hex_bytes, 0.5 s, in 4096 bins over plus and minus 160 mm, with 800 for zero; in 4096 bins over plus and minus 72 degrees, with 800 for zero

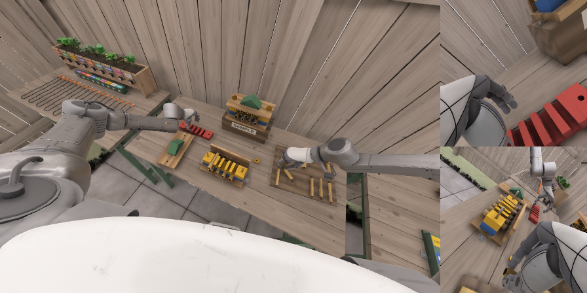R 304 629 305, -3 100 2, -89 -4 45, 2, tips 17 39 134, 19 65 135, 7 48 68, -11 46 60. L -174 710 645, 2 100 3, -46 4 -89, 68, tips 12 -9 134, 25 -94 135, 7 -93 135, -11 -43 72. Base. Camera 770, 0 83 55, 100 0 0

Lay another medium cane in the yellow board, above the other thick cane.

B84D887468037FA835FFF8008008008008008008008008008008008007F580180580080080057A800800800800800800800800800800800800800800800
